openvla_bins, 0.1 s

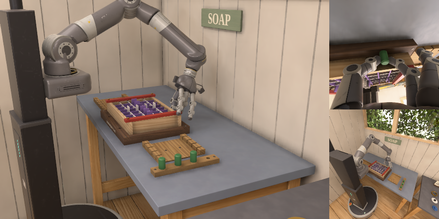R 51 10 1593, -35 94 -5, 39 9 -92, 17, tips 0 -20 175, 30 94 176, 0 20 177, -30 97 175. Base. Camera 575, -2 -95 -31

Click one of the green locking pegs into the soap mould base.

128 127 128 128 128 128 6 128 120 131 128 128 128 128 141 134 128 130 127 128 128 128
